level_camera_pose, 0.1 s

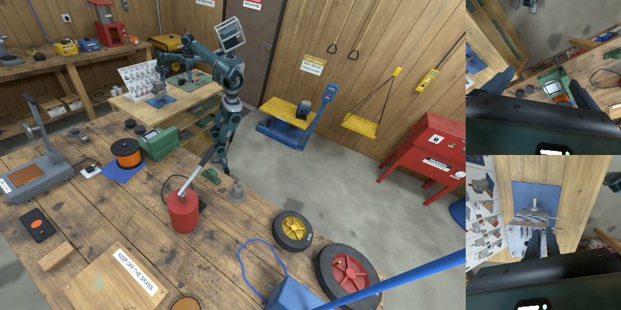R -541 811 1740, 0 100 -1, 96 0 -29, 12. L -221 536 1251, 0 100 0, 25 0 -97, 110. Base. Camera 1887, 8 69 72, 99 -12 0
R365703685500600499596500471012 L445634563500600500525500403110 B500500500

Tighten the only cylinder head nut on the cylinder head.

R365703685500600500593500463000
